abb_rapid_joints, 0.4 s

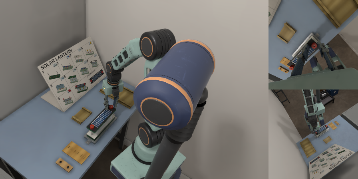R joints 17 14 3 131 -2 35 -172, 368 -86 130, 0 0 -100, -35 -94 0, 39. Torso joints 359. Base. Camera -154 472 1025, 41 -59 -70, -72 -68 15
MoveAbsJ [17.2,13.6,3.3,131.1,-1.5,35.1,-172.3], vmax, fine, tool0;
g_MoveTo 38.7;
Set_torso [359.4];
Set_base [0.0,0.0,0.0];

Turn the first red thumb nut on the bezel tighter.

MoveAbsJ [17.3,13.6,2.8,131.1,-1.3,35.1,-171.2], vmax, fine, tool0;
g_MoveTo 0.0;
Set_base [-0.1,-0.1,0.0];
